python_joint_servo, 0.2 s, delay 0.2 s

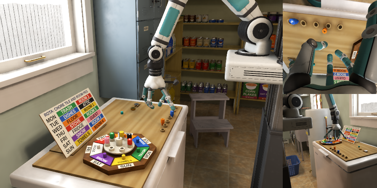R joints -19 36 121 1 23 -24, 474 143 129, 0 1 -100, 75 67 0, 32, tips 0 -24 147, 112 -37 129, 14 19 146, -14 19 147, -112 -37 129. Torso joints 861. Base. Camera 162 1226 568, 31 -89 -32, -94 -33 -1
arm.servo_j([-0.327, 0.637, 2.103, 0.016, 0.398, -0.415])
arm.gripper.move(0.032)
arm.move_thumb(0.000, -0.024, 0.147)
arm.move_index(0.112, -0.037, 0.129)
arm.move_middle(0.014, 0.019, 0.146)
arm.move_ring(-0.014, 0.019, 0.147)
arm.move_little(-0.112, -0.037, 0.129)
torso.move(0.861)
base.move(0.000, 0.000, 0.000)

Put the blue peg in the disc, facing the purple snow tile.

arm.servo_j([-0.136, 0.599, 2.260, -0.005, 0.287, -0.521])
arm.move_middle(0.013, 0.019, 0.146)
arm.move_ring(-0.014, 0.020, 0.147)
arm.move_little(-0.112, -0.036, 0.130)
